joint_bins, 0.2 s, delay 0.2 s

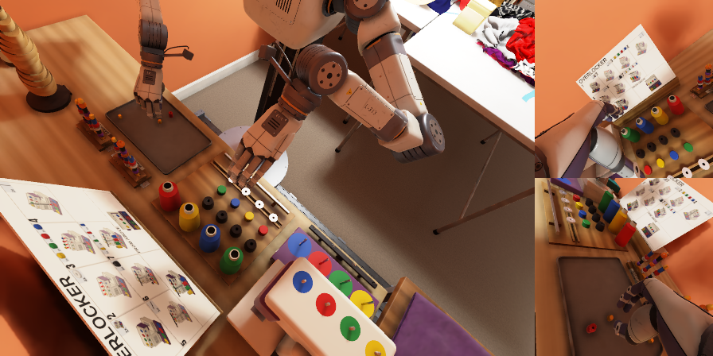R joints 31 49 -62 116 35 -52 24, 451 -128 823, 0 0 -100, 77 64 0, 20, tips 15 29 124, 24 65 125, 6 65 125, -10 40 66, -22 39 60. L joints 43 62 -30 126 55 -90 45, 500 290 1074, 0 0 -100, -100 0 0, 96, tips 15 12 123, 21 -106 124, 4 -106 125, -13 -107 122, -28 -104 102. Torso joints 745. Base. Camera 790 448 1550, -50 -19 -85, -65 73 22

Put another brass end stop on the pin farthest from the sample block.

128 128 128 128 128 128 128 54 128 128 128 128 128 128 128 128 128 128 128 128 128 128 128 128 128 128 128 128 128 128 255 128 128 128 128 128 128 128 128 128 128 128 128 128 128 128 128 128 128 128
